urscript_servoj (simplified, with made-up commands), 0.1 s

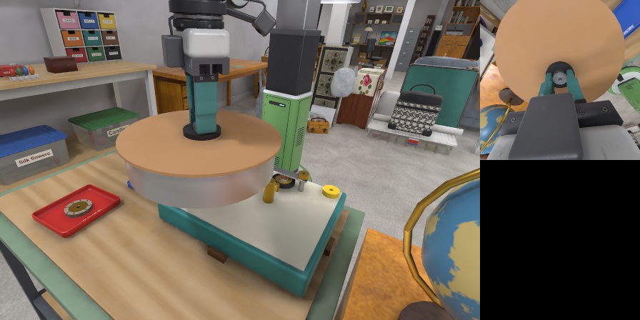R joints 4 91 -92 82 -89 88 -77, 743 341 1079, 0 0 -100, -42 -91 0, 28. Torso joints 506. Base. Camera 981 618 1208, -67 -57 -47, -66 75 4
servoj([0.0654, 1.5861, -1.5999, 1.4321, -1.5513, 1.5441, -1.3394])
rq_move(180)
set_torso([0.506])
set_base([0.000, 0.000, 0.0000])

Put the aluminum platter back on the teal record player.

servoj([0.0284, 1.5768, -1.6118, 1.5375, -1.5614, 1.5299, -1.2024])
rq_move(254)
set_base([0.000, 0.000, 0.0001])
